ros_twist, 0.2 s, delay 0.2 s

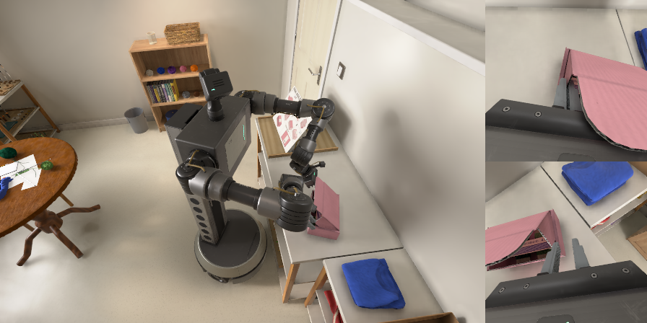R 526 -98 148, 63 6 -78, 9 -100 -1, 24. L 528 145 120, 63 6 -78, 12 -99 3, 2. Base. Camera 476 -693 1127, -29 63 -72, 93 37 -5

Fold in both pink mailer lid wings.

right_twist: {linear: {x: 0.048, y: 0.072, z: 0.183}, angular: {x: 0.76, y: 0.28, z: -1.25}}
right_gripper: {position: 0.064}
left_twist: {linear: {x: 0.000, y: 0.000, z: 0.000}, angular: {x: 0.00, y: 0.00, z: 0.00}}
left_gripper: {position: 0.000}
cmd_vel: {linear: {x: 0.000, y: 0.000}, angular: {z: 0.00}}
